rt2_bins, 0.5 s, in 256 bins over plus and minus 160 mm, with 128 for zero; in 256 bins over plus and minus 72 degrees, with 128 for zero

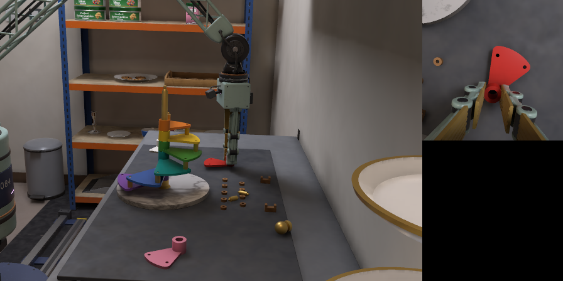R 872 10 833, 0 0 -100, -22 98 0, 27. Base. Camera 853 -1413 1293, -3 96 -28, 100 4 3

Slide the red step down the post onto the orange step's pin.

0 109 105 194 128 128 111 255 128 128 128
